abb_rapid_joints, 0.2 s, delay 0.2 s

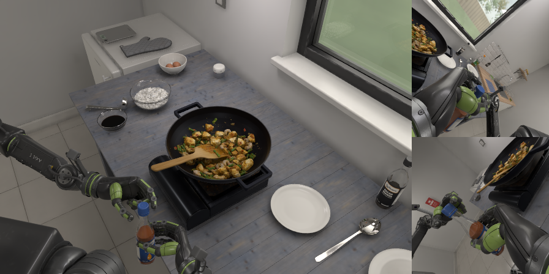R joints -38 18 58 140 -61 78 -141, 223 -246 228, 5 99 -9, 98 -7 -18, 38, tips 16 16 124, 20 69 125, 4 69 126, -12 68 122, -27 63 109. L joints 91 11 -99 117 -38 -11 -143, 233 -240 322, -70 -72 -2, -72 70 4, 28, tips 15 -17 125, 15 -77 125, 6 -43 81, -10 -41 65, -21 -40 59. Torso joints 460. Camera -163 -491 984, 70 16 -69, 22 -98 -1
T_ROB_R: MoveAbsJ [-38.1,17.7,58.2,140.2,-61.4,77.7,-140.7], vmax, fine, tool0;
T_ROB_R: g_MoveTo 37.8;
T_ROB_R: Set_thumb [15.5,15.9,124.4];
T_ROB_R: Set_index [20.3,68.9,125.2];
T_ROB_R: Set_middle [3.7,68.5,125.5];
T_ROB_R: Set_ring [-12.0,67.8,121.9];
T_ROB_R: Set_little [-27.5,62.9,109.0];
T_ROB_L: MoveAbsJ [90.9,10.6,-99.3,117.0,-38.1,-11.4,-143.2], vmax, fine, tool0;
T_ROB_L: g_MoveTo 27.7;
T_ROB_L: Set_thumb [15.2,-17.2,124.7];
T_ROB_L: Set_index [15.2,-76.6,125.3];
T_ROB_L: Set_middle [6.1,-43.2,80.5];
T_ROB_L: Set_ring [-10.3,-40.9,65.4];
T_ROB_L: Set_little [-21.3,-39.6,59.0];
Set_torso [459.6];

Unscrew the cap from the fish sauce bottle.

T_ROB_R: MoveAbsJ [-35.6,21.0,55.0,136.6,-59.1,80.1,-142.2], vmax, fine, tool0;
T_ROB_R: g_MoveTo 22.7;
T_ROB_R: Set_thumb [18.6,58.4,109.8];
T_ROB_R: Set_index [19.5,46.3,117.6];
T_ROB_R: Set_middle [4.4,54.9,120.4];
T_ROB_R: Set_ring [-11.6,60.2,119.4];
T_ROB_R: Set_little [-26.8,62.9,108.9];
T_ROB_L: MoveAbsJ [98.1,10.6,-99.5,114.0,-37.6,-2.4,-142.4], vmax, fine, tool0;
T_ROB_L: g_MoveTo 27.8;
T_ROB_L: Set_thumb [15.2,-16.9,124.3];
T_ROB_L: Set_index [15.1,-76.3,125.3];
T_ROB_L: Set_middle [6.1,-43.2,77.1];
T_ROB_L: Set_ring [-10.3,-39.9,66.1];
T_ROB_L: Set_little [-21.4,-38.6,60.0];
